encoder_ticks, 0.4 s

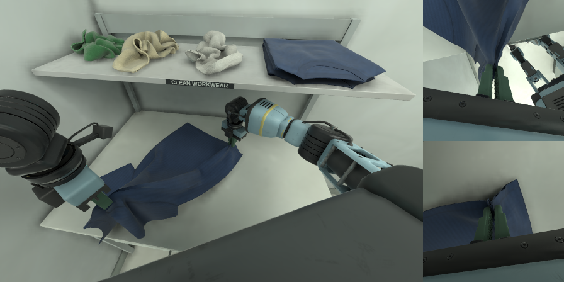R joints 80 30 -70 62 -113 86 -88, 589 -271 866, 0 -1 -100, -89 -45 0, 6. L joints 108 44 -81 131 99 -97 36, 333 161 1083, 0 0 -100, -78 -63 0, 6. Torso joints 486. Base. Head -17 46. Camera 131 -24 1411, 67 -21 -72, -30 -96 0
2953,2388,1255,2755,761,3024,1051,6,3278,2553,1131,3536,3177,944,2460,6,486,0,0,2048,1852,2569

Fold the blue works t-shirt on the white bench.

2952,2389,1255,2756,761,3024,1051,6,3277,2552,1130,3531,3176,943,2463,5,486,-3,1,2045,1852,2569
